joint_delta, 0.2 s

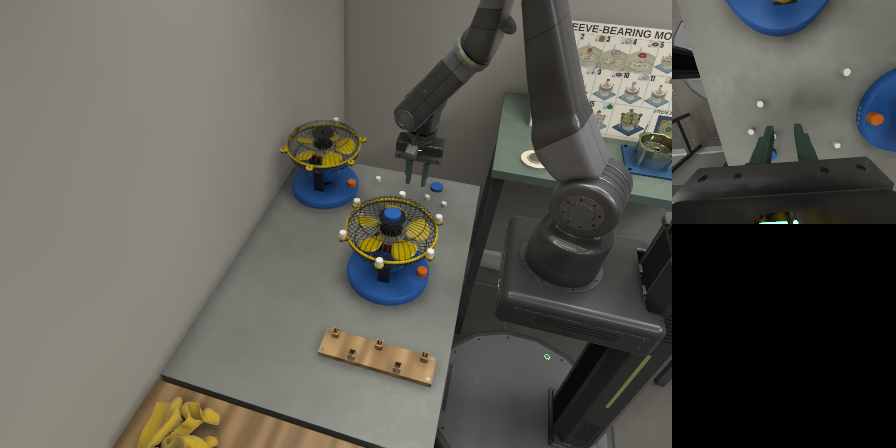R joints 18 37 109 0 34 73, 404 -179 104, 0 0 -100, 100 0 0, 28. Torso joints 482. Base. Camera 287 779 862, 24 -68 -69, -95 -31 -2

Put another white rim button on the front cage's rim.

R487520569500412512500 B500500500
